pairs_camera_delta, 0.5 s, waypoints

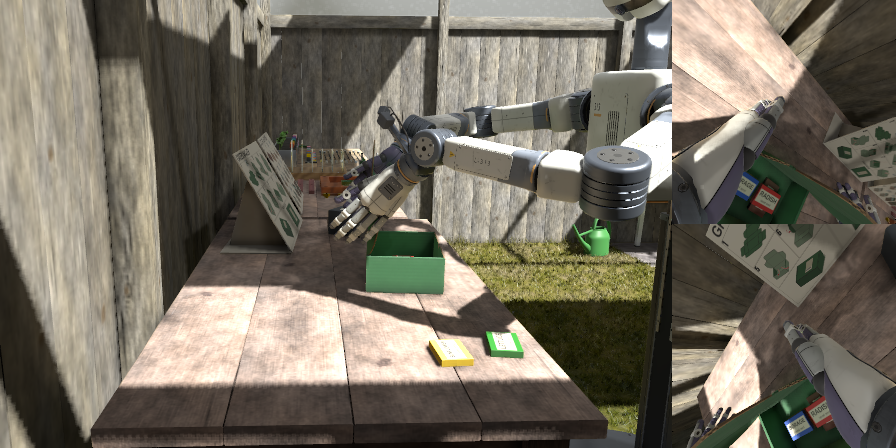R 75 -102 1535, -34 49 -80, -60 54 59, 29, tips 55 104 74, 27 143 97, 4 153 102, -17 145 97, -40 125 83. L 61 -56 1319, -22 11 97, 66 -72 23, 29, tips 56 -104 74, 27 -143 97, 4 -153 102, -18 -145 97, -40 -124 83. Base. Camera 428, 0 -98 -21

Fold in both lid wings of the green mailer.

R: position x=+18 y=+11 z=-24 rotation rx=+5.4 ry=+7.5 rz=+1.4 grip=+1 index index_x=+0 index_y=+0 index_z=+0 middle middle_x=+0 middle_y=+0 middle_z=+0 ring ring_x=+0 ring_y=+0 ring_z=+0 little little_x=+0 little_y=-3 little_z=+4 | L: position x=+21 y=+0 z=+24 rotation rx=-5.6 ry=-7.5 rz=-1.0 grip=+1 thumb thumb_x=+1 thumb_y=+0 thumb_z=+0 index index_x=+0 index_y=+0 index_z=+1 middle middle_x=+0 middle_y=+0 middle_z=+0 ring ring_x=+0 ring_y=+0 ring_z=+0 little little_x=+0 little_y=+3 little_z=+3 | base forward=+0 left=+0 turn_left=+0.0
